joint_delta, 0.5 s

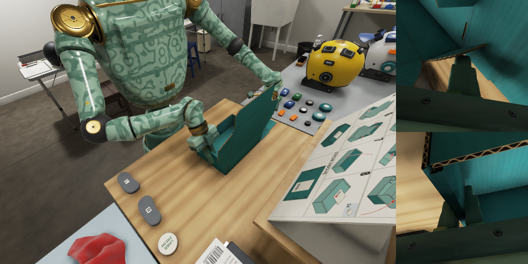R joints 46 26 -71 100 49 -96 100, 488 -103 40, 46 -1 -89, 4 100 0, 9. L joints 37 36 -44 73 113 -58 20, 538 174 42, 28 -74 -61, 2 64 -77, 0. Torso joints 343. Base. Camera 769 -422 591, -53 49 -69, 72 69 -7

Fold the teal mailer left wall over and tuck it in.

R500500500499500500500497 L491475456576390567595500 B500500500
